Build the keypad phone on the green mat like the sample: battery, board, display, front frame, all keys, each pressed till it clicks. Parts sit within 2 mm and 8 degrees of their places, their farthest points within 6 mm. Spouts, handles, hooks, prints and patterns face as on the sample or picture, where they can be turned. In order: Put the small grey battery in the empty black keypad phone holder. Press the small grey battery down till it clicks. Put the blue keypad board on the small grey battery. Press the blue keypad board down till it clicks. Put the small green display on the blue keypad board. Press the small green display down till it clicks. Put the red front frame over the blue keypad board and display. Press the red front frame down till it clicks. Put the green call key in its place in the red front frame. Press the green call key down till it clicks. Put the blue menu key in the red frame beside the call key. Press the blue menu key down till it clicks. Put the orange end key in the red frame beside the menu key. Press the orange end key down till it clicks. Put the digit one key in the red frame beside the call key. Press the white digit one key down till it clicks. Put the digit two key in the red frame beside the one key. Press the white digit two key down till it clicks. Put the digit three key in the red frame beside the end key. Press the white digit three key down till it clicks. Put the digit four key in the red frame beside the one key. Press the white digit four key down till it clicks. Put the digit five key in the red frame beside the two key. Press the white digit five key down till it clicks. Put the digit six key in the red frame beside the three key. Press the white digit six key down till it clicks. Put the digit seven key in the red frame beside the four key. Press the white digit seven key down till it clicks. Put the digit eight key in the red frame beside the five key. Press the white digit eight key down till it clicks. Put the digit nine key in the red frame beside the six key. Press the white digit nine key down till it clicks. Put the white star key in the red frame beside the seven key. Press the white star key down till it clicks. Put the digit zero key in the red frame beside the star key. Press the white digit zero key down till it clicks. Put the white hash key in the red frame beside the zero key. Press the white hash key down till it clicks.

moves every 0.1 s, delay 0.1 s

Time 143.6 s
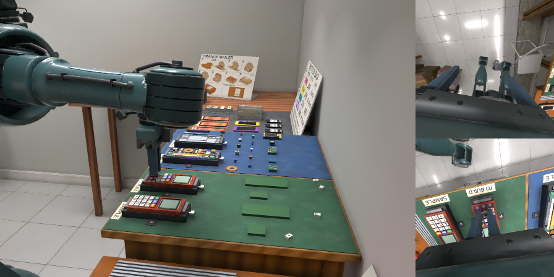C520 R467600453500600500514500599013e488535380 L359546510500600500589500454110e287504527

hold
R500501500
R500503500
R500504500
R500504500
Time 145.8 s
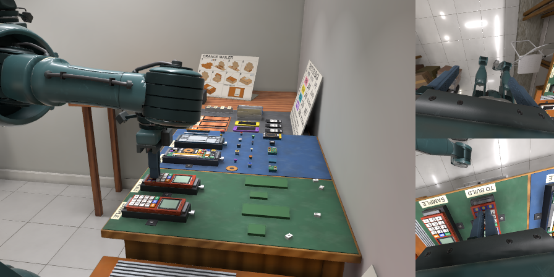C520 R467603452500600501514499599005e488535380 L359546510500600500589500454110e286503527

hold
R501504499
R502497499
R510492496
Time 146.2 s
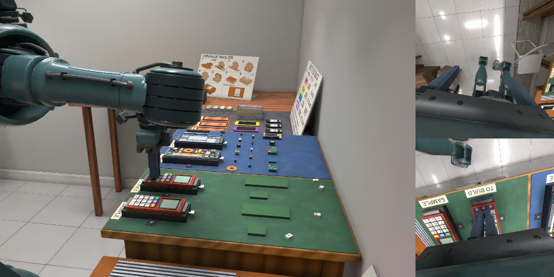C520 R467603452499600500514500599005e488535380 L359546510500600500589500454110e286504527

R519489493500501500513
R532492488
R544498484500502500500
R553500481500503499500
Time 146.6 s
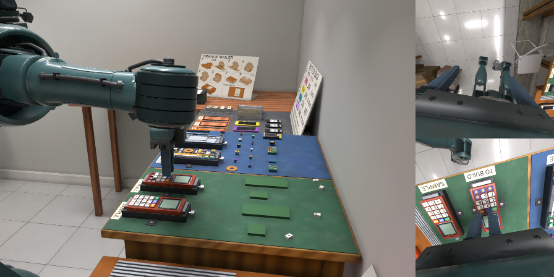C520 R478599448499600500516500599018e486533375 L359546510500600500589500454110e287504527

R557500480500503499500
R558501479500503500500
R558501479500503500500e498501495
R558500478499502499500e501503500
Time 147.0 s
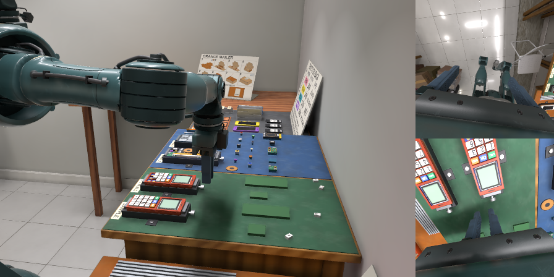C520 R503600440499600501520500598018e482531368 L359546510500600500589500454110e286503527

R558500478499502499500e503502505
R558500479500503499500e507502510
R559501479500503499500
R558501479499503499500
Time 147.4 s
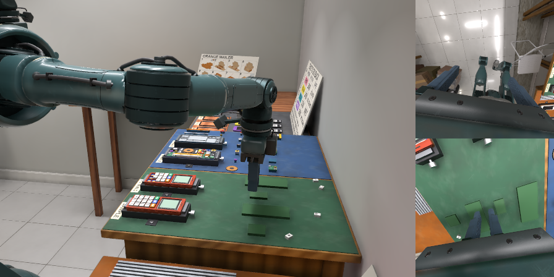C520 R529599430499600501525500597018e483532370 L359546510500600500589500454110e287504527

R557502480
R552508482500502499500
R545513484500502499500
R531513490
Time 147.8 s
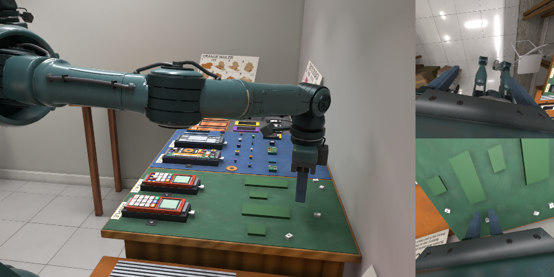C520 R550601423499600501528500596018e488535381 L359546510500600500589500454110e286504527

R518510495499501499500
R509506498
R503503500
R500502501
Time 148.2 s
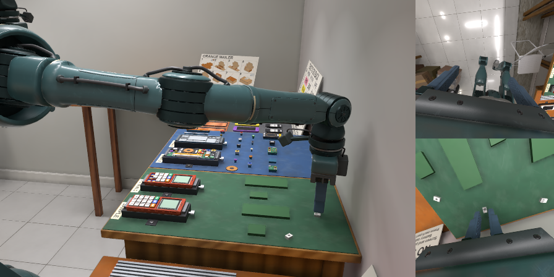C520 R560605419500600500529500596018e491539391 L359546510500600500589500454110e286504527

R500502501
hold
hold
hold
R499502501
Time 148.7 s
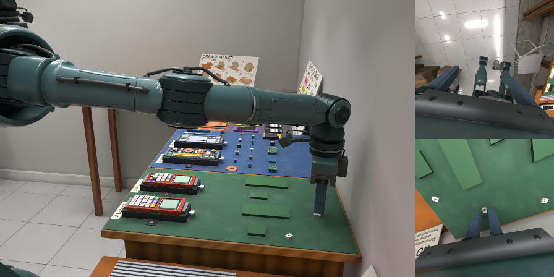C520 R560606419500600500529500596018e491539391 L359546510500600500589500454110e287504527

R499504501
R499506500500501500500
R499507500
R499506501
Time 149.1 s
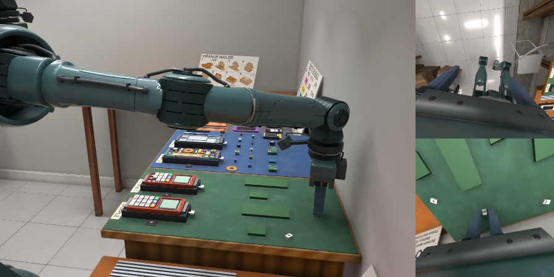C520 R560608420500600500530500595018e491539391 L359546510500600500589500454110e287504527

R499503501
R500501500
hold
hold
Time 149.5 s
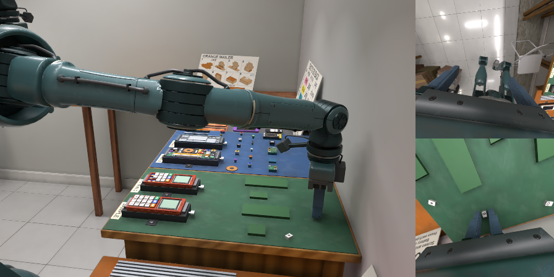C520 R559609420500600500530500595018e491540391 L359546510500600500589500454110e287504527

R500500500500500500490
hold
hold
hold
hold
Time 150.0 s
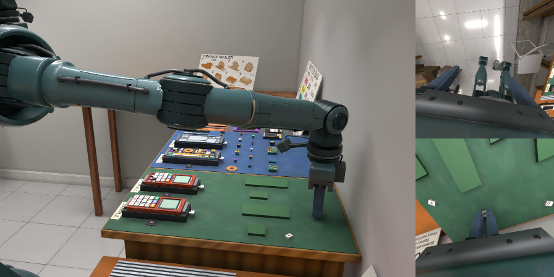C520 R559609420500600500530500595009e491540392 L359546510500600500589500454110e287504527

hold
R498494500500501500500
R495487501500502500500
R486478505500506500500
R475475509500511500500
